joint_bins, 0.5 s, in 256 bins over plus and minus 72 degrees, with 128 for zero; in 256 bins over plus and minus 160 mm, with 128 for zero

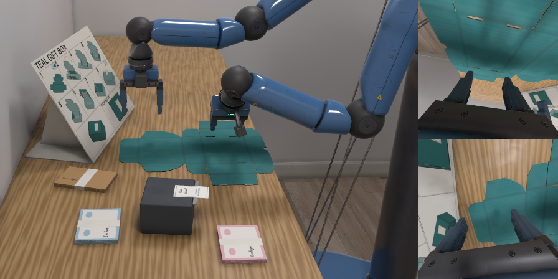R joints -12 48 47 0 -96 -77, 678 -87 899, -1 0 -100, -100 1 1, 88. L joints -10 5 105 40 -99 -70, 451 6 889, -1 -64 -76, 100 -1 0, 60. Torso joints 681. Base. Camera 667 1430 1492, -11 -90 -41, -99 10 4

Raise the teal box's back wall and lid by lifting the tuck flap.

128 128 129 128 127 128 239 128 128 129 128 127 129 163 92 128 128 128
